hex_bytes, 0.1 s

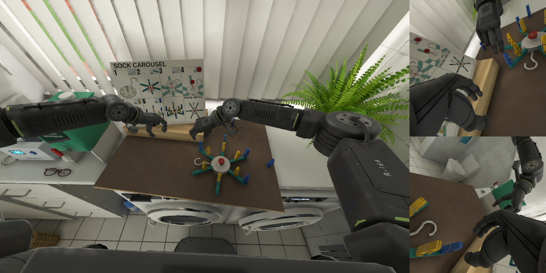R -20 460 395, -19 96 20, -97 -14 -21, 36, tips 12 15 105, 20 64 105, 5 64 106, -8 34 55, -18 32 49. L -201 441 401, 0 100 0, -73 0 -68, 36, tips 12 -15 104, 20 -63 105, 6 -64 105, -8 -34 55, -18 -33 50. Base. Head 2 49. Camera 584, 0 76 65, 100 0 0

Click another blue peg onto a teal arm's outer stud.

8008008008008008008AC800800800800800800800800800800800800800800800800800800800800800900800800800800800800800800800800800800800800800800800800800800
